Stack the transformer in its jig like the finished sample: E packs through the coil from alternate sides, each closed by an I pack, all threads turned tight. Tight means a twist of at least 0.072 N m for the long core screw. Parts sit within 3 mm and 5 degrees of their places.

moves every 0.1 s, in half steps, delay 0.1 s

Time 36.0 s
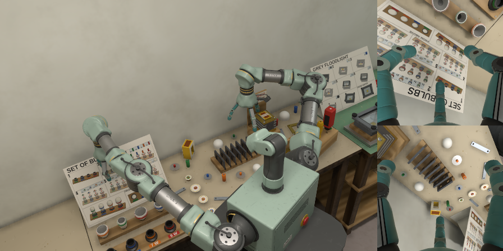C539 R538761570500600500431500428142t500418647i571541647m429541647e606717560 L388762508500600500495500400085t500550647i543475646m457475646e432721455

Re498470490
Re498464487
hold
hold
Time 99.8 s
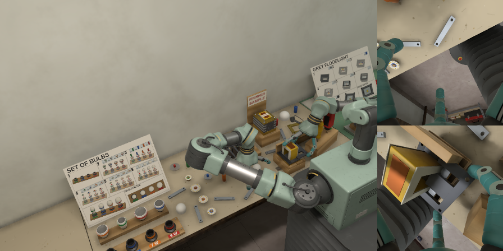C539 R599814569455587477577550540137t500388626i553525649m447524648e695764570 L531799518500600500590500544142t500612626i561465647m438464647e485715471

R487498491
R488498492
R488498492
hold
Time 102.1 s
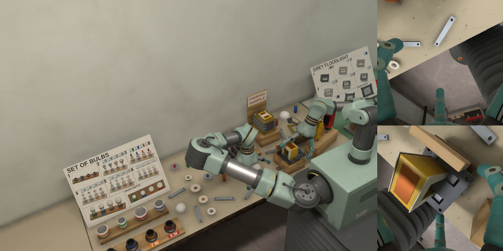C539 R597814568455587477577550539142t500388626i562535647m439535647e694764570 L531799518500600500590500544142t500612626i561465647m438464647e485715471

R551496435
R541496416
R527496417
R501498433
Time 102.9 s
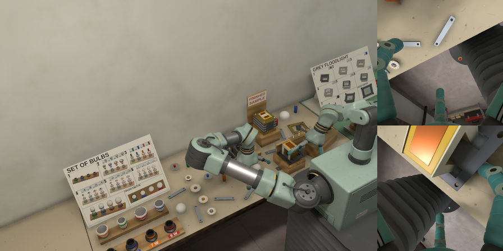C539 R602814553455587478578550538142t500388626i562536647m439535647e698766568 L531799518500600500590500544142t500612626i561465647m438464647e485715471

R487496496i497498499
R493496499
Ri499497500
Ri500497501
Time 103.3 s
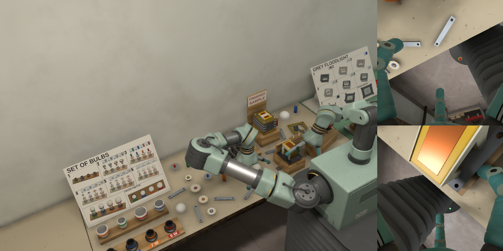C539 R600814552455587478578550538142t500388626i560536646m439535647e696766569 L531799518500600500590500544142t500612626i561465647m438464647e485715471

Ri502497502
R506498500i502497503
R511498502
R513498504i502497502
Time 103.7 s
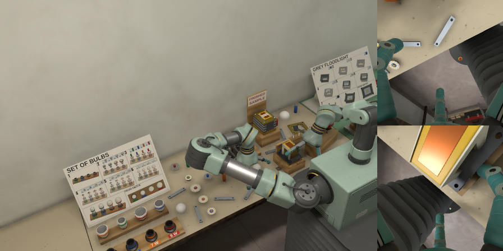C539 R600814552455587478578550538142t500388626i562535648m439535647e697766569 L531799518500600500590500544142t500612626i561465647m438464647e485715471

R509498502500500500500i501499500
Ri500501498
Ri499502498
hold
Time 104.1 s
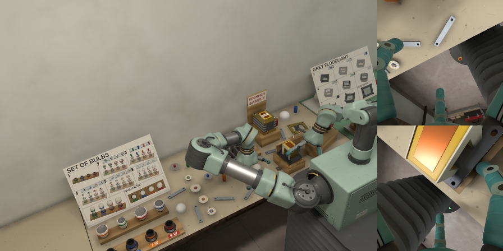C539 R601814553455587478578550538142t500388626i562533648m439535647e698766568 L531799518500600500590500544142t500612626i561465647m438464647e485715471

Ri499502499
R501496499t500519514i497500500m503498500
R501486499t500542521i490495500m510494500
R501470501t500538517i490494500
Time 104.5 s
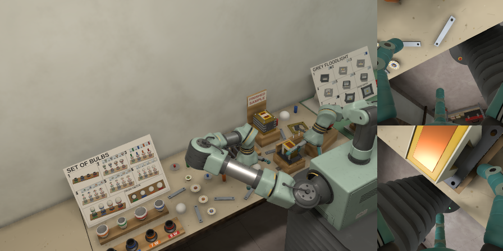C539 R601814553455587478578550538142t500398634i560535647m440534647e698766568 L531799518500600500590500544142t500612626i561465647m438464647e485715471

R501440517504500496500t500524507i490494500m510495500
R500412541507498490500t500509501i490494500m510495500
R502390581512496478500t500506500i490494500m510494500
R501376617514494470500t500506500i490494500m510494500
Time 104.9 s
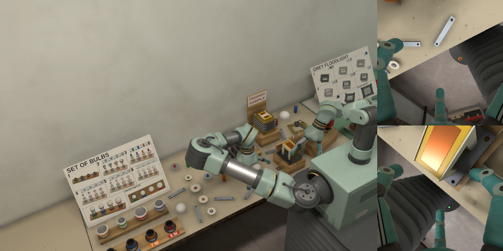C539 R601806557457588480579547539102t500431647i547527647m453527647e695759571 L531799518500600500590500544142t500612626i561465647m438464647e485715471

R502368646518492462500t500508500i490494500m510494500
R502368661521492459500t500511500i490494500m510494500
R502384667524490456500t500513500i489494500m511494500
R504408671525492455500t500513500i489494500m511494500
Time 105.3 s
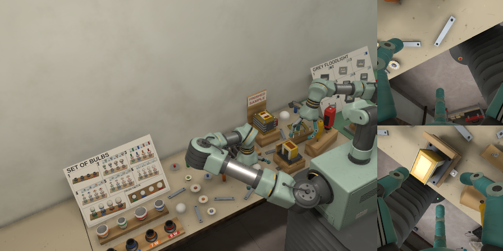C539 R602788579475596486584528546077t500442647i535520647m465520647e684739576 L531799518500600500590500544142t500612626i561465647m438464647e485715471

R505450672526492456500t500511500i489494500m511494500
R505492675529492456500t500512500i490494500m510494500
R506542674529490456500t500512500i495497500m505497500
R506578668528490458500t500512500i496498500m504497500
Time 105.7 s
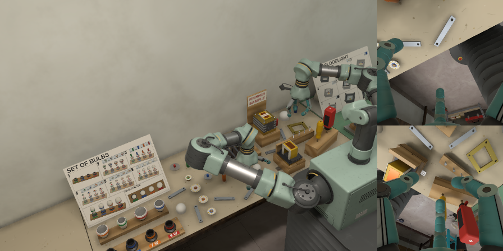C539 R603781608500600499585500552045t500460647i522513647m478513647e666726576 L531799518500600500590500544142t500612626i561465647m438464647e485715471

R507606644525492463500t500513500
R507622614521494471500t500513500
R506630573t500503499i494497498m505497498
R505634539511496488500t500510495i484491492m515491492
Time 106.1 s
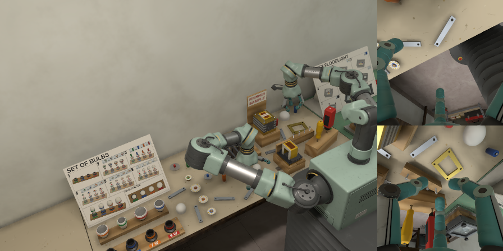C539 R604795627515598509582482554033t500473647i520512647m480511647e648734576 L531799518500600500590500544142t500612626i561465647m438464647e485715471

R505632515t500503499i497498499m503499499
R504624504t500510498i493496497m507496497
R504600498t500512496i491494494m510495494
R501574496t500498502i508504503m493504503
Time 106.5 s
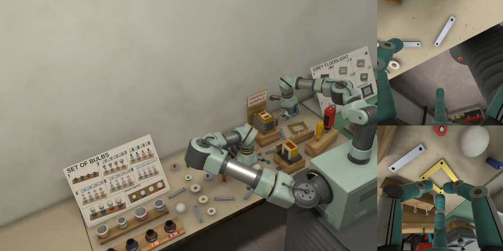C539 R604815631519597512581478555014t500481644i511507643m489506643e644746576 L531799518500600500590500544142t500612626i561465647m438464647e485715471

R501542496
hold
R503506497
hold
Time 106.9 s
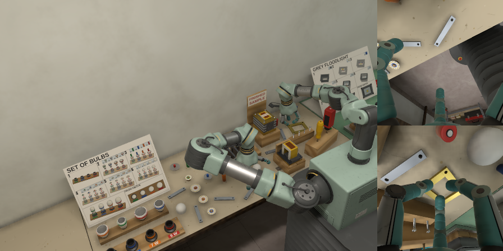C539 R604822631519597512581477555028t500477646i519510646m482510646e644749576 L531799518500600500590500544142t500612626i561465647m438464647e485715471

Rm499501500
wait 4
R504496496
hold
hold
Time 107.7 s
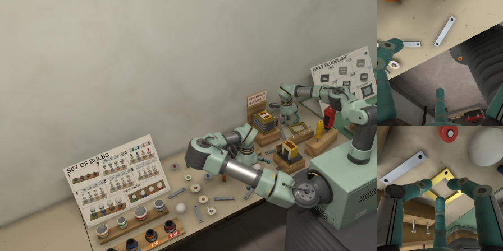C539 R604822631519597513581477555030t500477647i520511647m480511647e644749576 L531799518500600500590500544142t500612626i561465647m438464647e485715471

hold
R503498497t500488500i491495500m509495500
Rt500476502i491495501m509495501
Rt500470502i490495500m509494500
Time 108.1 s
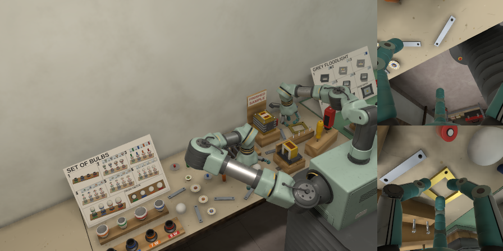C539 R604822631519597513581477555029t500466647i515508647m486509647e644749576 L531799518500600500590500544142t500612626i561465647m438464647e485715471

Rt500471500m506496499
Rt500478499
Rt500484499
Rt500489499m501500500
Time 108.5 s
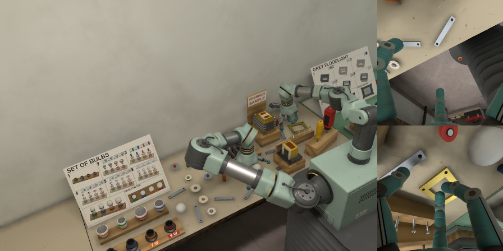C539 R604822631519597513581477555042t500434648i509505647m491505646e644749576 L531799518500600500590500544142t500612626i561465647m438464647e485715471

Rt500490499
Rt500491499
Rt500493499
hold
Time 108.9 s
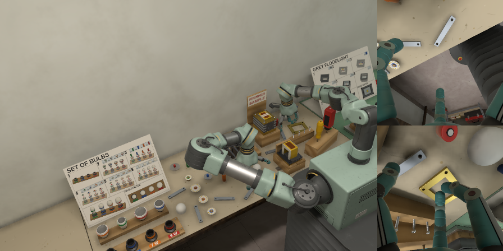C539 R604822631519597513581477555049t500422647i509505647m492505647e644749576 L531799518500600500590500544142t500612626i561465647m438464647e485715471

Rt500498500
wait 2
R501506493
R500516492
R500526492
R500528494
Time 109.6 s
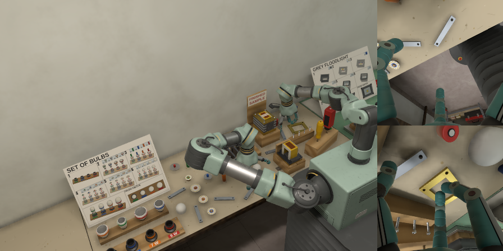C539 R604824630519597513581477555051t500420647i509505647m492505647e644750576 L531799518500600500590500544142t500612626i561465647m438464647e485715471

R501522496
R501516496
hold
R503502497
